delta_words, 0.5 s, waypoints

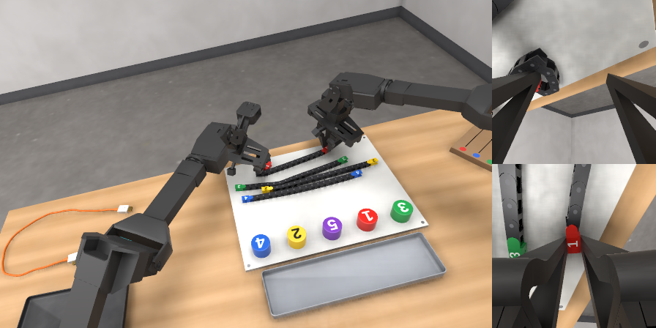R 138 619 620, -6 99 9, -56 -11 82, 12. L -71 614 585, 20 89 41, -87 -3 49, 66. Camera 635, -10 72 68, 99 13 0

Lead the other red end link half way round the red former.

R away 1 cw 5 close 3 L left 8 up 3 away 1 tipnear 1 cw 1 tipleft 1
